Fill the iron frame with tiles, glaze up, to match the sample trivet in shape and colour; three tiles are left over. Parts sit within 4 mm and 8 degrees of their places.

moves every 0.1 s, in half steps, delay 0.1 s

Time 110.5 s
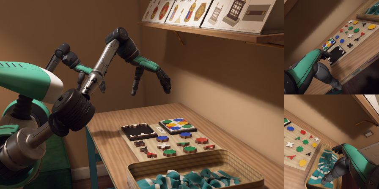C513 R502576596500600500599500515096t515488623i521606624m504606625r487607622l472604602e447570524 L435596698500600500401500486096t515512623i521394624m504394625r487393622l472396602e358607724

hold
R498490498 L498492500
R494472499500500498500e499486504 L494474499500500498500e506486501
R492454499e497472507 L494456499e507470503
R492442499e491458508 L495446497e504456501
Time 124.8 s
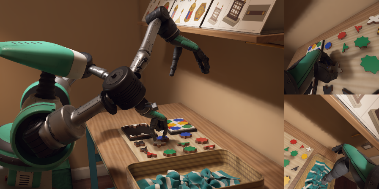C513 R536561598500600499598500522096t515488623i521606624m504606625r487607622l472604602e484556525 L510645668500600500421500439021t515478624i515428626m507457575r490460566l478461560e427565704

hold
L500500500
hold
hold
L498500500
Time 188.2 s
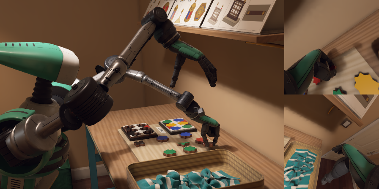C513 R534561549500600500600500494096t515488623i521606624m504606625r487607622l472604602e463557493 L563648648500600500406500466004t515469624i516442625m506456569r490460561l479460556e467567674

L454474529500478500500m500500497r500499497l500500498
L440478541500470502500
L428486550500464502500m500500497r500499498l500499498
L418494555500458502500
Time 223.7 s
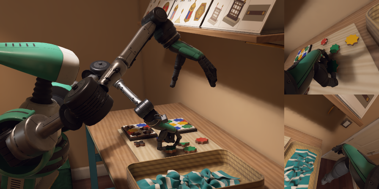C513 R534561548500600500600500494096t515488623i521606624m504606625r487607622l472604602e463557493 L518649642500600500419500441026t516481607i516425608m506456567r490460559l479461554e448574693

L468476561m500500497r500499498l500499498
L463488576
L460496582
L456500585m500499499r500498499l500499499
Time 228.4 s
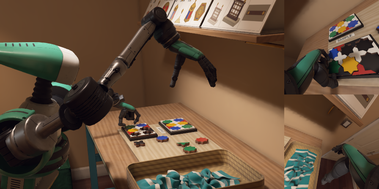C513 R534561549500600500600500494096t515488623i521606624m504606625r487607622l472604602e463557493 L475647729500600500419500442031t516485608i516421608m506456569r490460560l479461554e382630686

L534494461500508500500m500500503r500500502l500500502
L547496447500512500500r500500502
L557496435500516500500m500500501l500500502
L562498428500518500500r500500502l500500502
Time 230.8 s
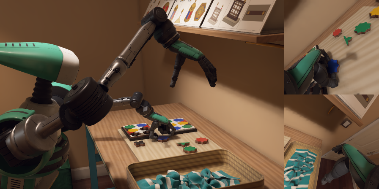C513 R534561549500600500600500494096t515488623i521606624m504606625r487607622l472604602e463557493 L514654686500600500403500477028t516483607i516424608m506457574r491460565l478461559e407615700

Lt499498499i500502499
Lt500495499i501504499m500500498r499499498l501499498
Lt500492498i500505498m500500497r500500497
Lm500500497r500500497l501500497
Lt500493499i501507498m500500497r500500497l500500498
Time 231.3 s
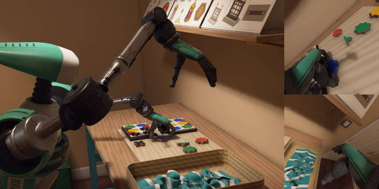C513 R534561549500600500600500494096t515488623i521606624m504606625r487607622l472604602e463557493 L514654686500600500403500477027t516482607i516425608m506457572r490459564l479460558e407615700

L500498500m500500497r500500497l500500498
L500484500m500500497r500500497l500500498
L498470500m500500497r500500497l501499498
L485464507500496500500
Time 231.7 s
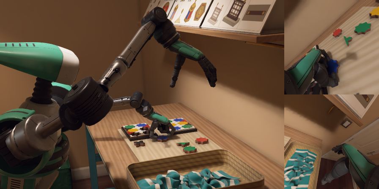C513 R534561549500600500600500494096t515488623i521606624m504606625r487607622l472604602e463557493 L513653686500600500403500477026t516482607i516425608m506456569r490460561l479460555e407615700

L470466514500490500500m500500497r500499498l500499498
L453470523500482500500
L440478529500476500500e456530481
L425488536500472502500t501493498m500499498r499499499l500499498e443532476
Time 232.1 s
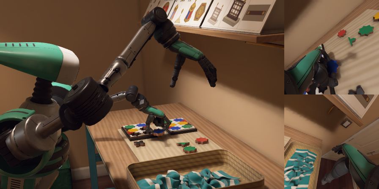C513 R534561549500600500600500494096t515488623i521606624m504606625r487607622l472604602e463557493 L509646688501600500404501472026t516482607i517425608m507456565r490459558l479459553e403618699

L418496539500468502500e437536469
L421504536500468502500e441530466
L431510533500474502500r500499499
L448514526500480502500
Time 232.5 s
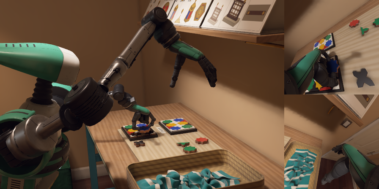C513 R534561549500600500600500494096t515488623i521606624m504606625r487607622l472604602e464557493 L491644697501600500414501449026t517482607i517425608m507455563r490458557l478458551e390626692

L464518517500486502500
L483510507
L494502503500498500500
hold
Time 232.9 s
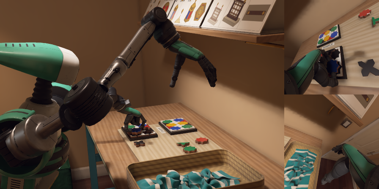C513 R534561549500600500600500494096t515488623i521606624m504606625r487607622l472604602e463557493 L483647701500600500420500440026t517482607i517425608m507455563r490458556l478458551e383629687

L500500500
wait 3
L500500500496500499500
L500500498493502495500
L500502498493502493500
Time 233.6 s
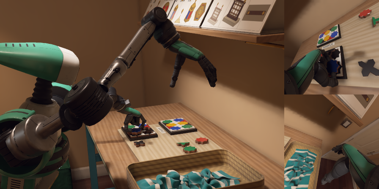C513 R534561549500600500600500494096t515488623i521606624m504606625r487607622l472604602e463557493 L483647701501600499420500440026t517482607i517425608m507455563r490458556l478458551e383629686

L500502498492502491500
L500500498492502491500
L500500500493502495500
hold
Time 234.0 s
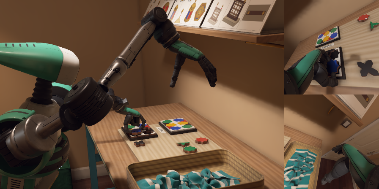C513 R534561549500600500600500494096t515488623i521606624m504606625r487607622l472604602e463557493 L483648700506600493419501441026t517482607i517425608m507455563r490458556l478458551e381632683

L500498500500500498500
hold
hold
hold
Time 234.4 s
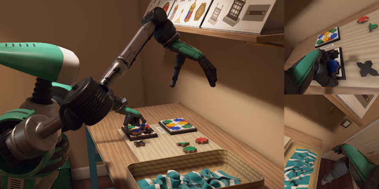C513 R534561549500600500600500494096t515488623i521606624m504606625r487607622l472604602e463557493 L483648700508599492419502442026t517482607i517425608m507455563r490458556l478458551e381633683

hold
L500500500500502500500
L500500500500504500500
L498504500
L498508498
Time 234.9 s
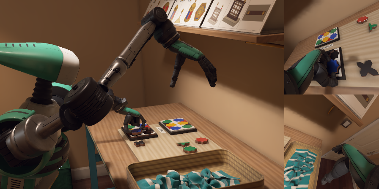C513 R534561549500600500600500494096t515488623i521606624m504606625r487607622l472604602e463557493 L483648700508599492418502443026t517482607i517425608m507455563r490458556l478458551e381633683

L500510498
L500508500
L500506500
hold
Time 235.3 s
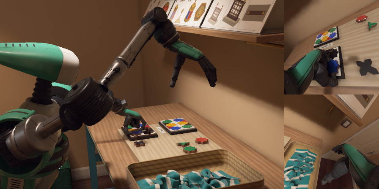C513 R534561549500600500600500494096t515488623i521606624m504606625r487607622l472604602e463557493 L483650700508599492418502443026t517482607i517425608m507455563r490458556l478458551e380633682

hold
Lt500494498
L500500500t500497499i500503499
Lt500501500i500500501
L500500500t499501500i500499500
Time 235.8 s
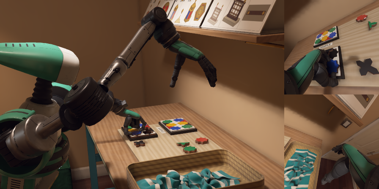C513 R534561549500600500600500494096t515488623i521606624m504606625r487607622l472604602e463557493 L483650700508599492418502443026t517481607i516425608m507455563r490458556l478458551e380633682

Lt499502501i500498500
Lt500502500i500497499m500501504r500502502l500501501
Lt500502500m500501506r500502506l500502505
L498498500i500498500m500500506l501502505
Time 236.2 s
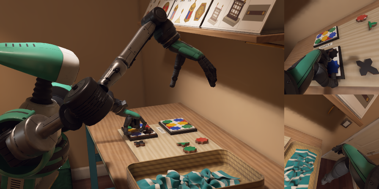C513 R534561549500600500600500494096t515488623i521606624m504606625r487607622l472604602e463557493 L483650700508599492418502443029t516484607i516422608m507456565r490459557l478459551e380633682

L498484500t499502501i499499501m500500506r500500504l500501503
L502472498m500500505r500500502l500500502
L512476490500502500500r500500502
L523488480500504502500i500500501m500500502r500500502l501500502
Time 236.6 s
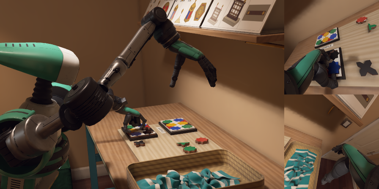C513 R534561549500600500600500494096t515488623i521606624m504606625r487607622l472604602e463557493 L484647700508599492418502443032t515486608i516421608m507456573r490460563l478460556e381633683

L536494465502508502500r500500502
L550496452502510502500r500500502l500500502e541476535
L563496444502512502500r500500502l500500502e554468543
L570498437502514502500e567458547
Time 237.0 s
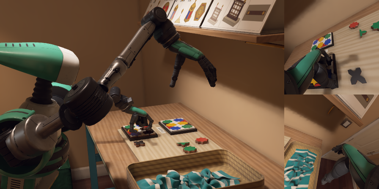C513 R534561549500600500600500494096t515488623i521606624m504606625r487607622l472604602e463557493 L493645691506600493414501449032t515486608i516421609m507457574r490460565l478460558e388629689

L571498432502514502500
L571498432504514501500
L573496432504514501500
L573496432502514502500
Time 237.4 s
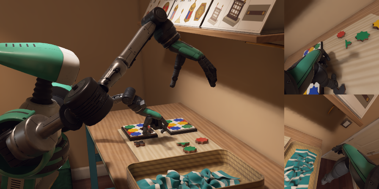C513 R534561549500600500600500494096t515488623i521606624m504606625r487607622l472604602e464557493 L508646677503600495409500458032t515486608i516421609m507457574r490460566l478460559e404619699

L573498432502514500500
L573498432502514500500
L573498434504514499500e601352484
L572498436504514499500
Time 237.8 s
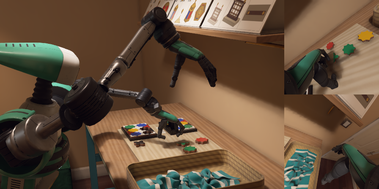C513 R534561549500600499600500494096t515488623i521606624m504606625r487607622l472604602e463557493 L524646662501600498405500468032t515486608i516421609m507456574r490460566l478460559e426593703

L564504438502512500500
L557508445500510500500
L543514458500510500500
L529516470
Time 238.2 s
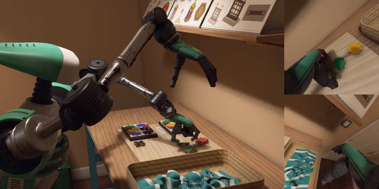C513 R534561548500600500600500494096t515488623i521606624m504606625r487607622l472604602e463557493 L537647650499600500403499477032t515486608i516421609m507456574r490460566l478460559e446572693

L516510485
L505504495500502498500
hold
hold
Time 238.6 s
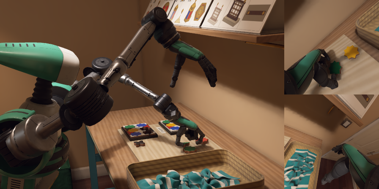C513 R534561549500600500600500494096t515488623i521606624m504606625r487607622l472604602e463557493 L540649647500600500402500479032t515486608i516421609m507456574r490460566l478460559e451570689

hold
L498508500500504500500
L498516500500508500500
L500520500
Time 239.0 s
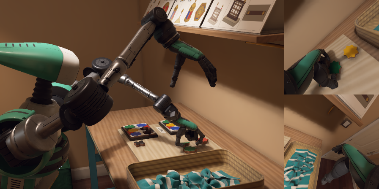C513 R534561548500600500600500494096t515488623i521606624m504606625r487607622l472604602e463557493 L540651647500600500402500481032t515486608i516421609m507456574r490460566l478460559e451570689

L502520500t501497498i501502498
L500512500t501495498i501504498
L498504500t501496499i501504499
Lt499502501i500505500
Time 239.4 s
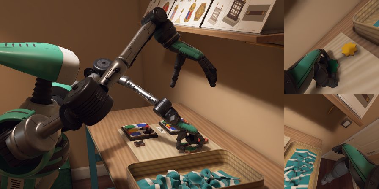C513 R534561548500600500600500494096t515488623i521606624m504606625r487607622l472604602e463557493 L540654647500600500402500483027t516482606i516424607m507456574r490460566l478460559e452571689

L500500500t500499500i500502500
Lt500495499i500503499m500500498r500500498l501500499
Lt501491498i501504498m500500497r500500497l501500497
Li501505498m500500497r500500497
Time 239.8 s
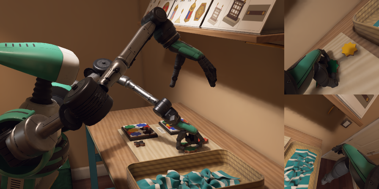C513 R534561548500600500600500494096t515488623i521606624m504606625r487607622l472604602e463557493 L540654647500600500402500483027t516482607i516425608m507456573r490460565l479460559e452572689

Li501507498m500500497r500500497l500500497
L500498500m500500497r500500497
L500484500m500500497r500500497l500500498
L498470500m500500497r500500497l501499498
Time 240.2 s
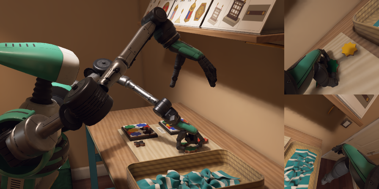C513 R534561549500600500600500494096t515488623i521606624m504606625r487607622l472604602e463557493 L540654647500600500402500483026t517481607i516424608m507456569r490460561l479460555e452572689

L490462512500498500500
L478462526500494500500m500500497r500499497l500499498
L465468545500490500500
L456476559500486500500
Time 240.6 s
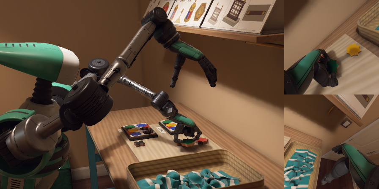C513 R534561548500600500600500494096t515488623i521606624m504606625r487607622l472604602e463557493 L538647650500600500402500480026t517481607i516424608m507456566r490459559l479459553e447571692

L446486573500482500500m500499498r499499499l500499498
L439496580500482502500
L436502583500482502500
L436502583500480502500r500499499e414648509
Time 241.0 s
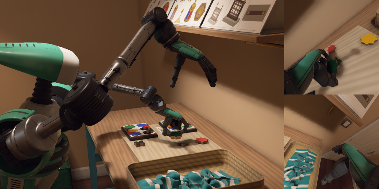C513 R534561549500600500600500494096t515488623i521606624m504606625r487607622l472604602e464557493 L525643667501600500406501467026t517481607i516424608m507455563r490458557l478458551e430586702

L436502583500480502500e421630490
L434502585500480502500e429602478
L432504587500478502500e433576476
L434504587502478502500e439558474
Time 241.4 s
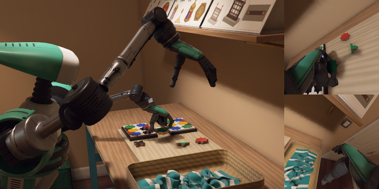C513 R534561548500600500600500494096t515488623i521606624m504606625r487607622l472604602e463557493 L512643685501600499412500453026t517481607i516424608m507455563r490458556l478458551e412615701

L441506580502482502500
L449510568500484502500
L462516551500488502500
L474516535502492502500
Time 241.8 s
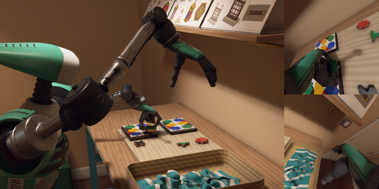C513 R534561549500600500600500494096t515488623i521606624m504606625r487607622l472604602e464557493 L500645701501600499418500442026t517481607i516424608m507455563r490458556l478458551e400626695

L485510519
hold
hold
hold
hold
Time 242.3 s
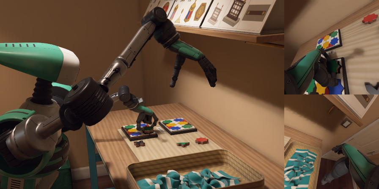C513 R534561549500600500600500494096t515488623i521606624m504606625r487607622l472604602e464557493 L497647705500600500420500440026t517481607i516424608m507455563r490458556l478458551e397628693

L500500500498500498500
L500500498495500497500
L499498496493502493500
L499498496493502493500
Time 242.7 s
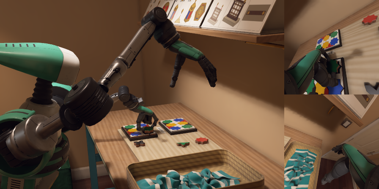C513 R534561549500600500600500494096t515488623i521606624m504606625r487607622l472604602e464557493 L497647704502600498420500440026t517481607i516424608m507455563r490458556l478458551e396629692

L500500498495502495500
L500500500495502495500
hold
hold
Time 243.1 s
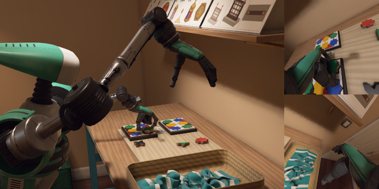C513 R534561549500600500600500494096t515488623i521606624m504606625r487607622l472604602e464557493 L497647704506600494419501442026t517481607i516424608m507455563r490458556l478458551e395631691

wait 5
L498502498
L498506498
L500510500
L500510500t499493498r500499500
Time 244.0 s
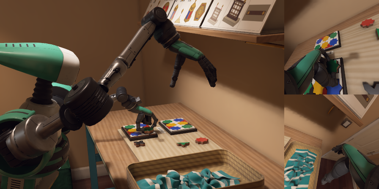C513 R534561549500600500600500494096t515488623i521606624m504606625r487607622l472604602e464557493 L497648704506600493419501441026t517481607i516424608m507455563r490458556l478458551e394631690

L500510500
hold
hold
L500500500
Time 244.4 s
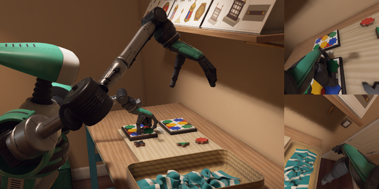C513 R534561548500600500600500494096t515488623i521606624m504606625r487607622l472604602e464557493 L497650704506600493419501442026t516481607i516424608m507455563r490457556l478458551e394632690

hold
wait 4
L498498500t500495499i501506499
Lt500498499i501503499
Lt500501500i500499500
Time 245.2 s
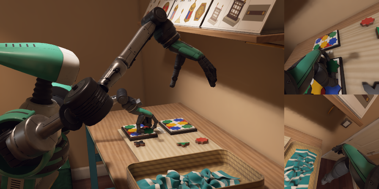C513 R534561548500600500600500494096t515488623i521606624m504606625r487607622l472604602e464557493 L497650703506600493419501441026t516481607i516424608m507455563r490457556l478458551e394632690

Lt499501500
Lt498502501i499498500
Lt499502501
L502498500t500501500
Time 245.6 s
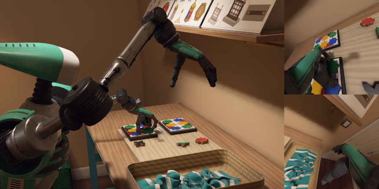C513 R534561548500600500600500494096t515488623i521606624m504606625r487607622l472604602e464557493 L497650703506600493419501442029t515483607i516423608m507455563r490457556l478458551e394632690

L508490488t501502501i500498501
L517480472t500502501m500500501r500501501l500500501
L531480456502502502500m500501505r500502503l500502504
L540484440m500502507r500501503l501503504
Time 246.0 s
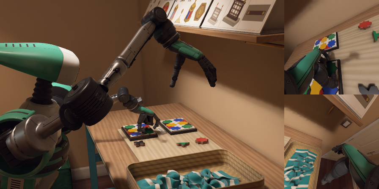C513 R534561549500600500600500494096t515488623i521606624m504606625r487607622l472604602e464557493 L500647700506600493419501442032t515485608i516421609m507455564r490457557l478458551e396631691

L550488428502504502500m500501507r500501506l500501504
L557494419m500500506r500501505l500500502
L560496414502504502500r500500504l500500502e573426536
L558496414r500500502e577400535
